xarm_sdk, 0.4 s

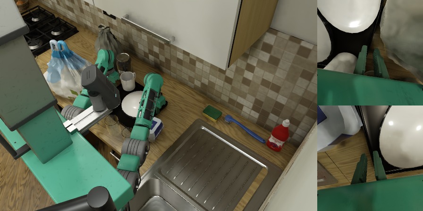R 573 132 36, 0 -1 -100, -7 100 -1, 18. L 530 468 30, 0 0 -100, -7 100 0, 18. Base. Camera -60 -598 1236, 43 48 -76, 71 -71 -4
right.set_servo_cartesian([572.9, 131.8, 36.4, -179.7, -0.2, -175.8])
right.set_gripper_position(144)
left.set_servo_cartesian([530.1, 468.2, 30.5, -179.9, 0.1, -175.7])
left.set_gripper_position(146)
base.move(0.0, 0.0, 0.0)

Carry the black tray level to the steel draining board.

right.set_servo_cartesian([573.6, 132.0, 32.2, -180.1, 0.0, -175.8])
left.set_servo_cartesian([530.3, 467.9, 30.5, -179.8, 0.0, -175.7])
base.move(0.0, 0.2, 0.0)
